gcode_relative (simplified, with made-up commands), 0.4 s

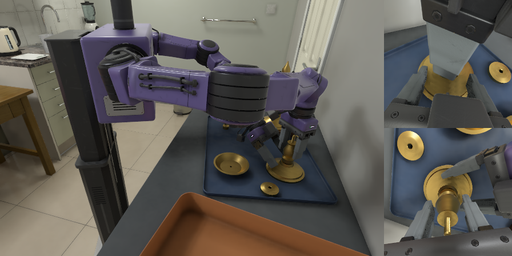R 540 -249 940, 0 0 -100, -26 97 0, 51. L 527 -228 890, 43 -69 -58, -85 -52 0, 72. Base. Camera 158 -784 1351, 12 86 -50, 99 -13 1

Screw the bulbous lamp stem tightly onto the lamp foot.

T1 G91 G1 X-0.1 Y0.0 Z0.4 A0.5 B0.4 C45.6 S50.7
T2 G91 G1 X0.0 Y0.0 Z0.0 A0.0 B0.0 C0.0 S72.0
